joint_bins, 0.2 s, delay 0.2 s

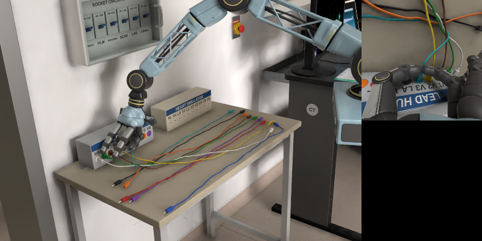R joints 12 62 18 75 -3 34 -75, 920 42 37, 20 22 -95, 27 92 27, 1, tips 0 -14 157, 30 112 166, 0 11 160, -30 112 167. Torso joints 568. Base. Camera 261 1490 799, 27 -88 -38, -96 -27 -6

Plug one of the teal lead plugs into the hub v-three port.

128 126 128 132 128 126 128 0 128 128 128 128 124 130 128 128 128 128 128 128 128 128 128 128
